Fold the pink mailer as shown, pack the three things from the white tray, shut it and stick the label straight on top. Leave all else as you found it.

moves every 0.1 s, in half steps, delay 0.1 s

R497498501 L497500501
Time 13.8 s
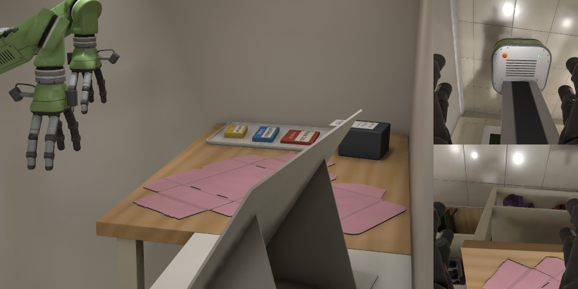C515 R416591580500600500517500599126t518426647i518574647m482574647r482426647e348549609 L414585684500600500483500401126t518574647i518426647m482426647r482574647e348550713

B503499499
B512496497
B524492494
R506504496 L506500496 B535488491
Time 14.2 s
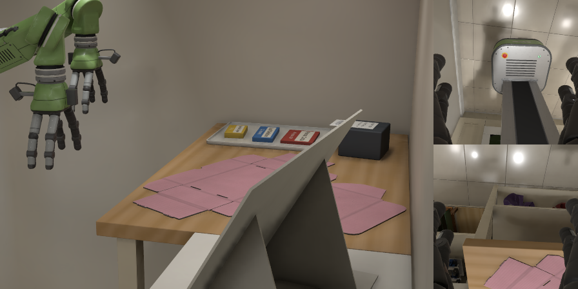C515 R417590579500600500518500598126t518426647i518574647m482574647r482426647e349549608 L415585683500600500482500402126t518574647i518426647m482426647r482574647e350550712

B544484488
B551482486
B554481486
L498500499 B553482486
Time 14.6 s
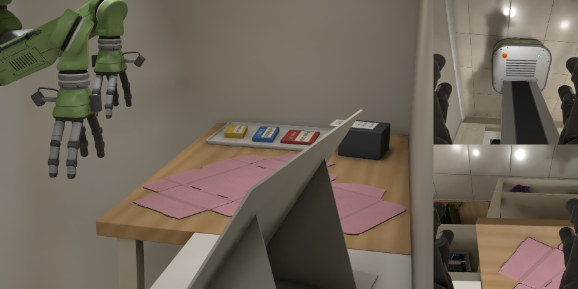C515 R433591565500600500521500598126t518426647i518574647m482574647r482426647e364549598 L435585668500600500479500402126t518574647i518426647m482426647r482574647e368550702

B550482486
B544484487
B536487490
B526492493
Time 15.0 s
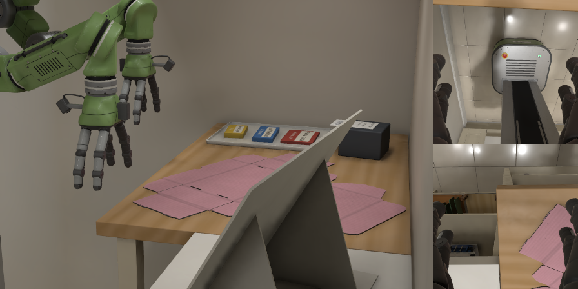C515 R448592549500600500525500597126t518426647i518574647m482574647r482426647e380548585 L454585653499600500475500403126t518574647i518426647m482426647r482574647e388550689

B515496496
hold
hold
hold
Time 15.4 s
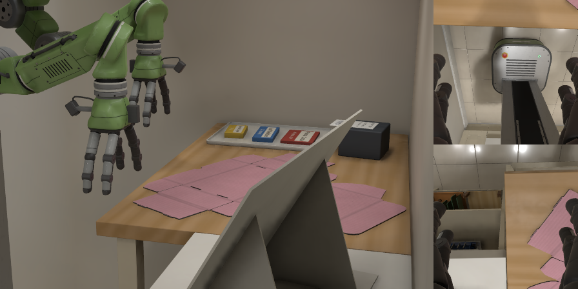C515 R452592545500600500526500597126t518426647i518574647m482574647r482426647e385548581 L459585649499600500474500403126t518574647i518426647m482426647r482574647e395550684

hold
hold
hold
hold
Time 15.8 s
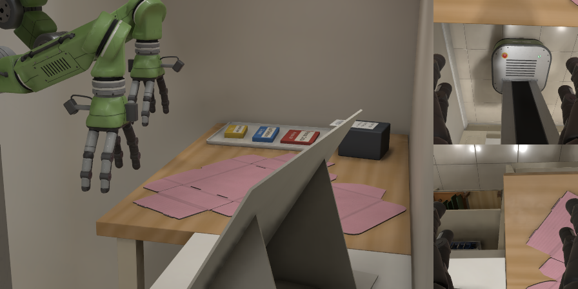C515 R451591546500600500526500597126t518426647i518574647m482574647r482426647e386549581 L458585649500600500474500403126t518574647i518426647m482426647r482574647e396550684

hold
hold
hold
R501498485490494502500t500503500i500498500m500498500r500502500 L512500512506500496500t500497500i500503500m500503500r500497500
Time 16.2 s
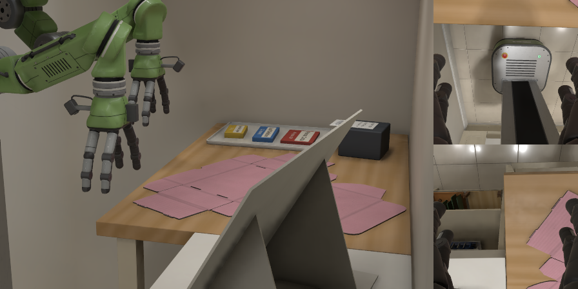C515 R451591546500600500526500597126t518426647i518574647m482574647r482426647e386549581 L458585649500600500474500403126t518574647i518426647m482426647r482574647e396550684

R507498466479486503500t500508500i500492500m500492500r500508500 L528500524513500491500t500492500i500509500m500509500r500491500
R518496449467476504500t500512500i500488500m500488500r500512500 L546498542521500483500t500488500i500512500m500512500r500488500
R531488439455466505500t500510500i500489500m500489500r500511500 L562500556528502478500t500489500i500511500m500511500r500489500
R552474447446454507500t500508500i500489500m500489500r500511500 L577500570538502472500t500492500i500511500m500511500r500489500
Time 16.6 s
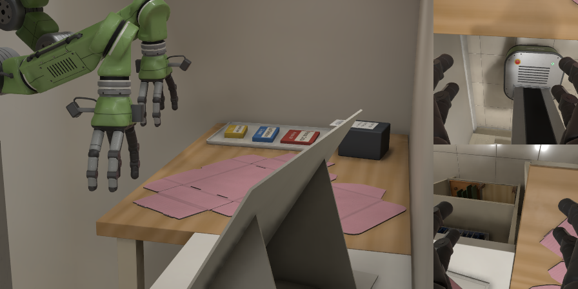C515 R454591537499598482513518598111t518436647i518564647m482564647r482436647e388549580 L466585656508599512474513404111t518564647i518437647m482437647r482563647e397550684

R573460459438444508500t500506500i500496500m500496500r500504500 L588498580545502466500t500494500i500511500m500511500r500489500
R589446476435440507500t500505500i500496500m500496500r500504500 L596494583549504466500t500495500i500511500m500511500r500489500
R595434486435442507500t500499500i500497500m500497500r500503500 L600486579550508464500t500494500i500511500m500511500r500489500
R592422479435446507500t500504501i500483500m500483500r500517500 L599468571551510462500t500493500i500511500m500511500r500489500
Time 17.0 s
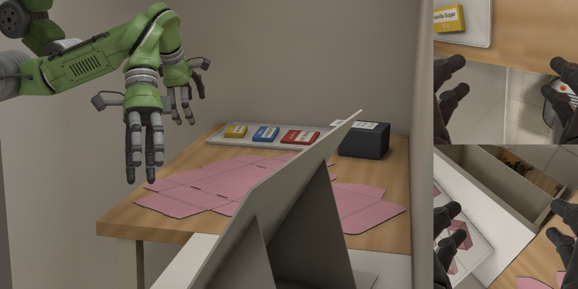C515 R471582528509582443475557578096t518444647i518557647m482557647r482443647e393551583 L485585674528586542479548415090t518555647i518449647m482449647r482551647e402554681

R583412466435452507500t500500499i500498500m500498500r500502500 L597450562553512463500t500492500i500511500m500511500r500489500
R574404460435458507500t500506500i500494500m500494500r500506500 L594434549555514464500t500492500i500512500m500512500r500488500
R570400460432462508500t500500499i500507499m500507499r500493499 L594424540557516465500t500491500i500512500m500512500r500488500
R566396465430464511500 L592418526556518467500t500491500i500511500m500511500r500489500
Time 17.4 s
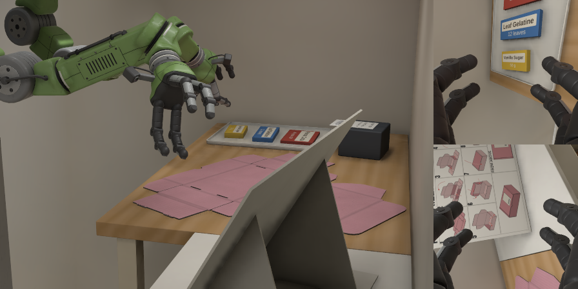C515 R489562521528550418451581533086t518447647i518549647m482549647r482451647e398552585 L507573687550556566488580442067t518546647i518463647m482463647r482537647e408559679

R562392467431466514500e511498496 L591412510555522468500t500491500i500505500m500505500r500495500
R557388469430470517500 L588408491557526469500t500489500i500504500m500504500r500496500
R550386469426472520500i500501500m500501500r500499500 L585410476558528472500t500499499i500503499m500503499r500497499
R547392471421474527500 L581414459558530476500t500494498i500513497m500513497r500487497
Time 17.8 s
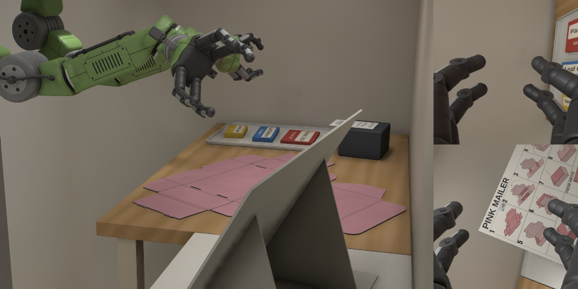C515 R503538513545511411440577479092t518445646i518554646m482554646r482446646e401551584 L527554689568515572500598480047t518534647i518470647m482470647r482529647e415560676

R544398477419476530500 L579418447558530481500t500497500i500501500m500501500r500499500
R544414488421478536500 L576426432559532484500
R546432502424478539500 L574436418557536487500t500497501
R554452526425474542500 L569450406557538492500t500497500
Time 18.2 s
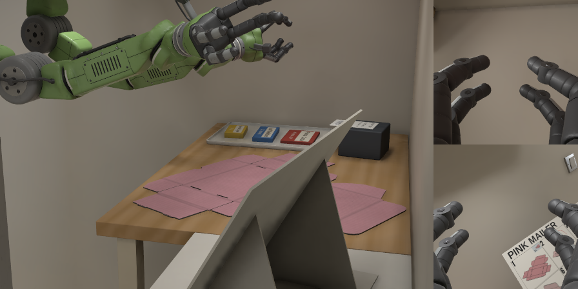C515 R514518510561475424434537435093t518445646i518554646m482554646r482446646e404551580 L545537676581479554511597520041t518531647i518474647m482474647r482526646e422560673

R562472547426472544500 L566464398558538494500
R564496566428472548500 L564482393558538499500
R563516577430470549500 L561498390557538505500
R557536576431470551500 L557516390557538510500
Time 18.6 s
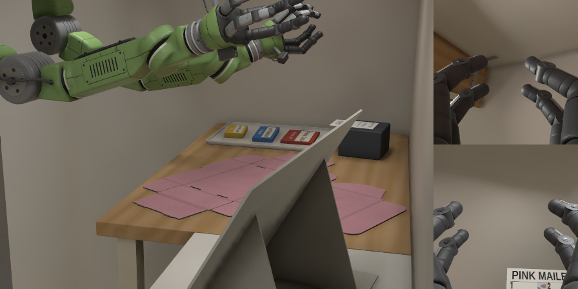C515 R528514522582466455446476419093t518445646i518554646m482554646r482446646e405551577 L560530654591462520522582553039t518528646i518472647m482472647r482528647e431559671

R546556566433472552500 L552532392558538512500
R531576550434472555500 L546552398560536518500
R519592535437474559500 L543568405560536524500
R503606526439476559500 L535584417560534528500
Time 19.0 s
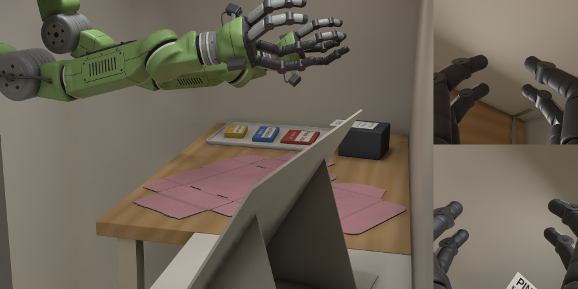C515 R538528535598486485480425437093t518445646i518554646m482554646r482446646e406549575 L572539631594473482531557576039t518528646i518472647m482472647r482528647e439557669

R491618520440474560500 L531598431561532531500
R481620522445472560500 L521610450562530536500
R474618527449472560500e506480496 L515616469563526539500e525478499
R466616535452470559500e506478501 L503622493563522543500
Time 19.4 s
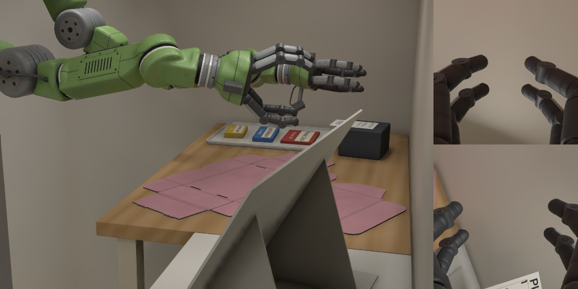C515 R536554541597526501525406476093t518445646i518554646m482554646r482446646e405547573 L579561616590509457539529587039t518528646i518472647m482472647r482528647e448555668

R458612542455468556500 L497620516563520545500
R451604547455466556500 L486610540561516544500
R443604550456464559500 L477608558560510546500
R436592547456460561500 L475582566554506541500
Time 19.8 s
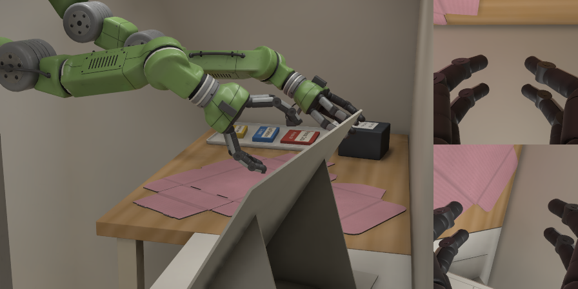C515 R526579549577563506562423517093t518445646i518554646m482554646r482446646e406544574 L577588621574555461545503589039t518528646i518472647m482472647r482528647e455547667

R426584540453458562500 L474562565545504535500
R411572520452460564500 L477540553536502526500
R402558497455464563500 L482520538525500518500
R407536478460472556500 L488508521513500510500
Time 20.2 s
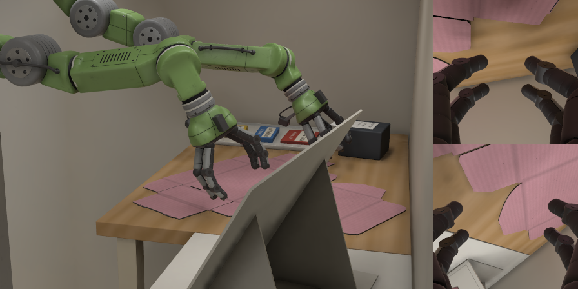C515 R508598554542591496575468558093t518445646i518554646m482554646r482446646e407542578 L572601633558579479549487586039t518528646i518472647m482472647r482528647e461539667

R416522467465480550500
R437510470476486537500
R458504478484492525500
R479502488491496514500
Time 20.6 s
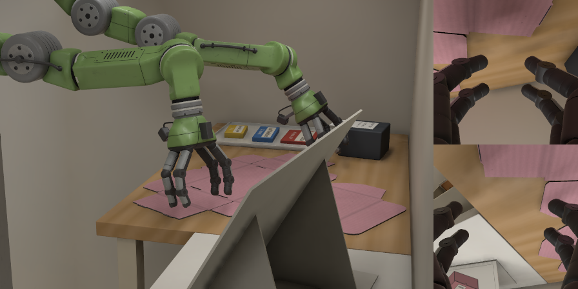C515 R492602547514597478570506572093t518445646i518554646m482554646r482446646e407541580 L571602635555581482549486586039t518528646i518472647m482472647r482528647e463537667

R493500497
hold
hold
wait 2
R496498503 L495496502
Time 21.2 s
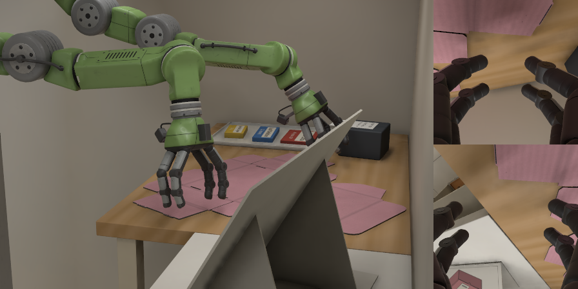C515 R490603546510597476569510572093t518445646i518554646m482554646r482446646e408540580 L571602635555581482549486586039t518528646i518472647m482472647r482528647e463537667

L495494502
hold
L496498500
hold
R498502499 L496502500
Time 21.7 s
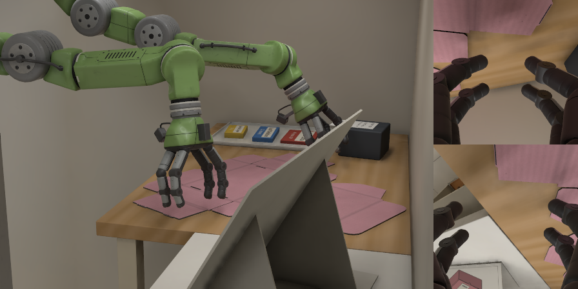C515 R490603547510597476569510572093t518445646i518554646m482554646r482446646e408540580 L571602635555581482549486586039t518528646i518472647m482472647r482528647e462538667

R498516499 L496516500
R497532501 L496532500
R497534501 L496534500
R498528504 L495526502
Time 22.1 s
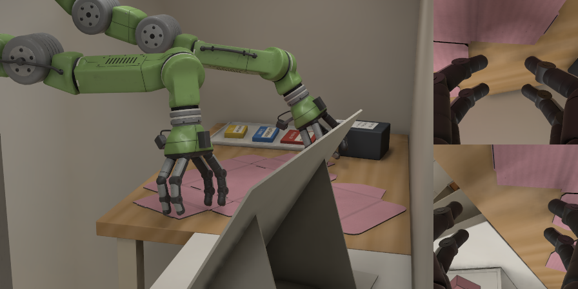C515 R490607546510597476569511572093t518445646i518554646m482554646r482446646e408542580 L571607635555581482549486586039t518528646i518472647m482472647r482528647e463538667

R498514508 L490512502
R497504512 L483502503
R498502510500496500500 L476502509502498501500
R501502503500492500500 L470502517503494504500
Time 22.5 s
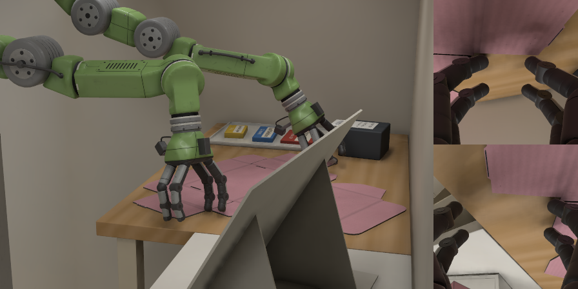C515 R490610548511597476568510572092t518445646i518553646m482554646r482446646e408543581 L569609635555581482549486586038t518528646i518473646m482472647r482528647e462539667

R504502495499488502500 L463502527503492508500
R506502492497484501500 L456504532506490512500i500498500
R507502490498480499500 L451504534507488514500
R506502487500480500500i500501501 L444504533507488514500
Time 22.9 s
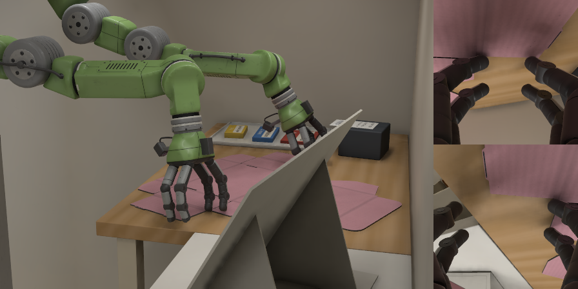C515 R491610547513597477561510579092t518445646i518554646m482554646r482446646e408543580 L561609640551585487544487589038t518528646i518474646m482472647r482528647e456545669

R506502487500480500500i500501501 L442504534506488516500i500497501
R508502488498480499500 L442504532506488516500
R508502488497480501500 L442504530506488516500
R508502488497480501500 L439504526506488516500i500496501
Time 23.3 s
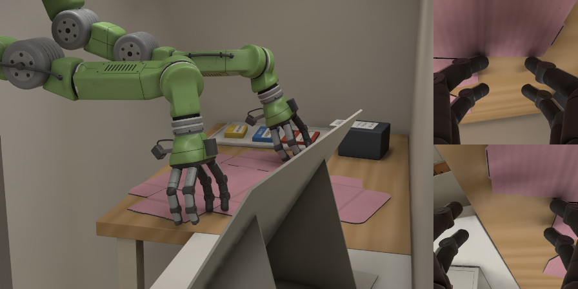C515 R493610545517597480548510587095t518445646i518556647m482554646r482446646e409544579 L550610647543590494538488592038t518528646i518473646m482472647r482528647e449549671

R508504493498480499500i500497500 L439506526506488516500
R506504496498480499500 L436506527506488516500
R505502498497482501500i500496500 L436506527504488515500
R505502498497482501500i500496501 L438506524504488515500i500496501
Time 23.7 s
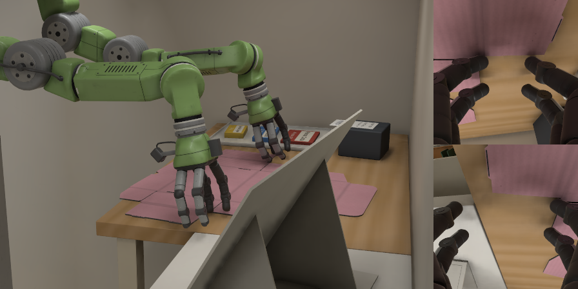C515 R496610543519597483535510593094t518445646i518556646m482554646r482446646e410544577 L537610653534594500531489595038t518528646i518473646m482472647r482528647e442551672

R504502500500484500500 L449504520505492513500i500496501
R503502499500488500500 L463504513502494510500i500496501
Ri500497501 L480504506
L492502503
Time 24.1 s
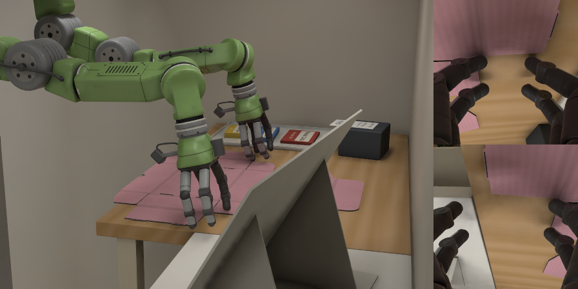C515 R497610543521597485526509596093t518445646i518555647m482554646r482446646e410544576 L528610656527596503526490596040t518528646i518472647m482472647r482528647e436553674

R499492497 L498494504
R500482500t500497500i500500501m500503500r500497500 L496482505t500497500i500501501m500503500r500497500
R491470538t500492500i500508500m500508500r500492500 L461468508502500501500t500492500i500509500m500509500r500491500
R481464582499500502500t500487500i500515499m500514500r500486500 L418460510501500503500t500488500i500513499m500512500r500488500
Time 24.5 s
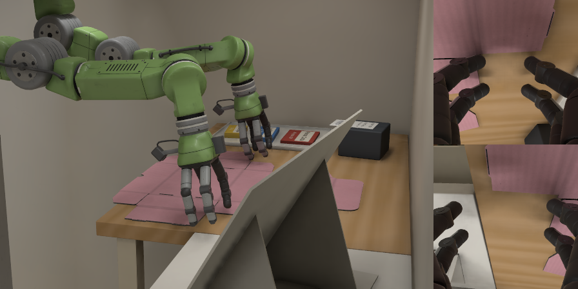C515 R497608544521597485526510596094t518444646i518554648m482556646r482444646e411543576 L527608656526596503526490596039t518526646i518471647m482474647r482526647e436552674

R480472608504500506500t500485500i500519499m500516500r500484500 L393468507499500506500t500489500i500514499m500512500r500488500
R491482613506500510500t500490501m500512500r500488500 L389478500499500511500t500494498i500510497m500509497r500491497
R501498614511500514500 L393492493499500515500t500499500i500502500m500502500r500498500
R510506613514502518500t500497500 L393498487498498519500t500499500i500501500m500502500r500498500
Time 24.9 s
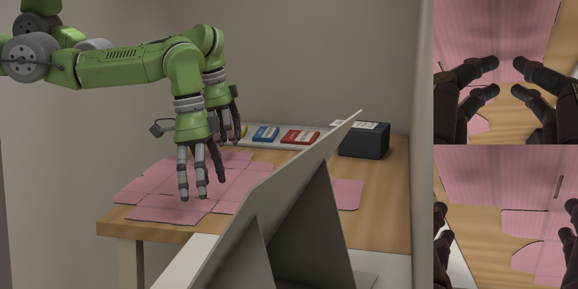C515 R494603566516598487526509596126t518428647i518574647m482573646r482427646e407542584 L505602657522597503526491596012t518514646i518486645m482487646r482513646e421554677

R510508613516502518500e545486526 L391502486499498521500t500491498i500512496m500512496r500488496
R510508613516500517500t500499499e544496528 L389500487499500521500t500499500i500501500m500501500r500499500
R509516611514500513500e543504531 L388500484497500521500t500497499i500505498m500506498r500494498e446494516
R510524600511500510500e541502531 L390500481498498519500t500504502i500495503m500494503r500506503e449502518
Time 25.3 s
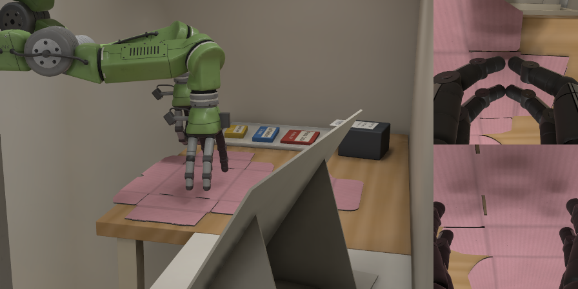C515 R496605590503600497526502597126t518426647i518574647m482574647r482426647e415539590 L482602653509600501526496596004t518511645i518490644m482492645r482508645e407552680

R507528561e526504519 L391504473499500515500i500497502e451504519
R503524521e513508506 L397506460499500511500t500502501m500495502r500505502
R499524502 L401512448
R499520497 L409512445
